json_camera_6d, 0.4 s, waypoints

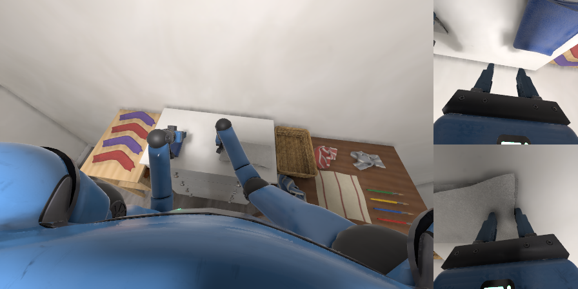R 54 29 876, 10 52 85, -98 -8 16, 42. L -197 -56 757, 9 -16 98, -99 -13 7, 50. Base. Head 9 59. Camera 1173, 0 -51 -86
{"right": {"position": [0.054, 0.029, 0.876], "rotation": [-0.150, 0.852, -0.502, -0.984, -0.077, 0.163], "gripper": 0.042}, "left": {"position": [-0.197, -0.056, 0.757], "rotation": [-0.115, 0.979, 0.169, -0.989, -0.128, 0.073], "gripper": 0.050}, "base": [0.000, 0.000, 0.000], "head": [0.148, 1.037]}

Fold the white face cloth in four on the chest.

{"right": {"position": [0.059, 0.031, 0.879], "rotation": [-0.150, 0.850, -0.504, -0.980, -0.061, 0.187], "gripper": 0.034}, "left": {"position": [-0.196, -0.056, 0.757], "rotation": [-0.115, 0.979, 0.168, -0.989, -0.128, 0.073], "gripper": 0.050}, "base": [0.000, 0.000, 0.000], "head": [0.148, 1.037]}
